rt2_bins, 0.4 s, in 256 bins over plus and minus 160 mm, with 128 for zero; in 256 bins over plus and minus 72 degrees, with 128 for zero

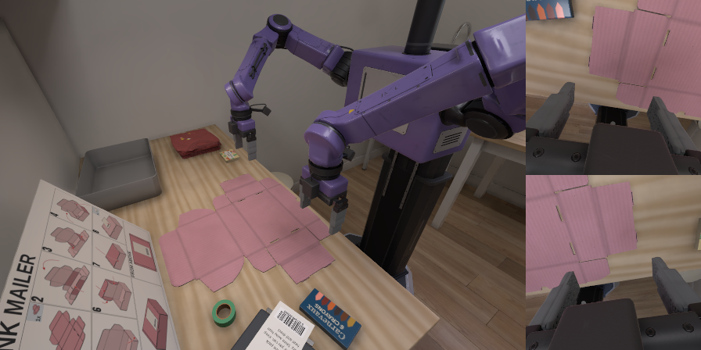R 493 -220 138, 0 0 -100, 14 -99 0, 94. L 437 167 138, 0 0 -100, 14 -99 0, 94. Base. Camera 708 511 550, -29 -77 -57, -92 38 -5

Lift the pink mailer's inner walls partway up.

0 154 126 61 131 129 128 0 152 139 61 124 127 128 0 128 128 128
